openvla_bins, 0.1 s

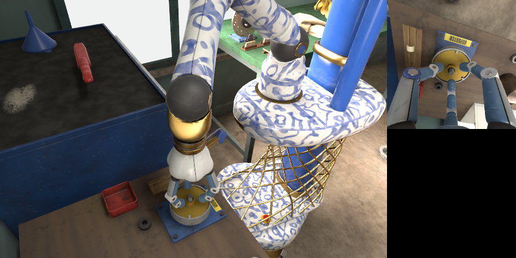R -7 143 603, 0 76 64, 25 62 -74, 37, tips 0 -27 147, 23 13 147, -23 13 147. Camera 1366, 0 -77 -64

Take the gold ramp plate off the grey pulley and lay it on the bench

128 130 130 128 128 128 67 128 128 128 128 128 128 128 128 128
